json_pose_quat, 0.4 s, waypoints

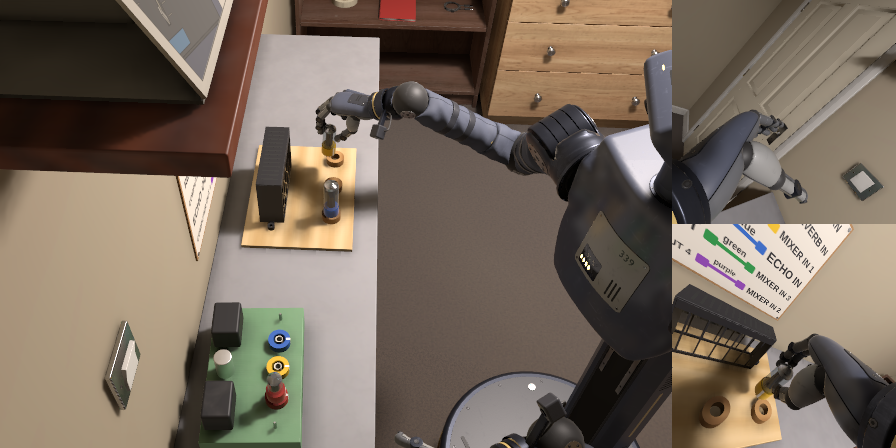R 352 -627 129, 27 -28 -92, 64 -66 38, 24, tips 15 28 124, 24 67 125, 6 66 125, -9 40 58, -21 41 53. L 574 201 315, 84 -53 -2, -53 -84 -13, 96, tips 15 12 123, 21 -106 124, 4 -106 125, -13 -107 122, -28 -104 102. Camera 760 470 1156, -24 -61 -75, -94 35 0
{"right": {"position": [0.352, -0.627, 0.129], "rotation": [0.182, 0.909, 0.369, 0.072], "gripper": 0.024, "thumb": [0.015, 0.028, 0.124], "index": [0.024, 0.067, 0.125], "middle": [0.006, 0.066, 0.125], "ring": [-0.009, 0.040, 0.058], "little": [-0.021, 0.041, 0.053]}, "left": {"position": [0.574, 0.201, 0.315], "rotation": [0.149, 0.672, -0.245, 0.683], "gripper": 0.096, "thumb": [0.015, 0.012, 0.123], "index": [0.021, -0.106, 0.124], "middle": [0.004, -0.106, 0.125], "ring": [-0.013, -0.107, 0.122], "little": [-0.028, -0.104, 0.102]}}

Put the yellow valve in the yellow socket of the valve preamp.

{"right": {"position": [0.410, -0.555, 0.162], "rotation": [0.170, 0.879, 0.439, 0.079], "gripper": 0.009, "thumb": [0.017, 0.047, 0.118], "index": [0.023, 0.057, 0.122], "middle": [0.006, 0.056, 0.121], "ring": [-0.010, 0.041, 0.057], "little": [-0.021, 0.042, 0.051]}, "left": {"position": [0.575, 0.201, 0.315], "rotation": [0.149, 0.673, -0.245, 0.682]}}
